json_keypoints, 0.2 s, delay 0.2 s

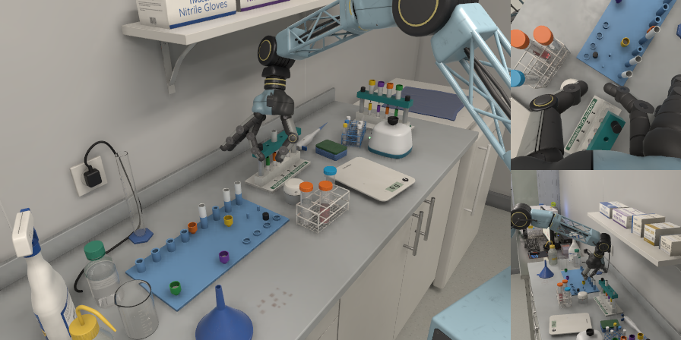R 768 166 1053, -32 32 -89, 68 74 3, 28, tips 0 -26 175, 30 125 157, 0 24 178, -30 125 157. Base. Camera -106 710 1592, 76 -43 -50, -52 -85 -5
{"arm": {"points": [806.0, 127.4, 1160.1, 751.9, 148.7, 1052.5, 784.1, 183.8, 1053.8], "thumb": [0.0, -26.5, 175.4], "index": [30.3, 124.6, 156.8], "middle": [0.0, 24.5, 177.8], "ring": [-30.3, 124.5, 157.1]}, "base": [0.0, 0.0, 0.000]}

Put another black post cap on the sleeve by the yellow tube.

{"arm": {"points": [789.1, 183.2, 1142.7, 736.1, 175.4, 1032.7, 749.6, 221.6, 1033.5], "thumb": [0.0, -26.6, 175.4], "middle": [0.0, 24.3, 177.9], "ring": [-30.3, 124.0, 157.8]}, "base": [0.1, 0.0, 0.000]}
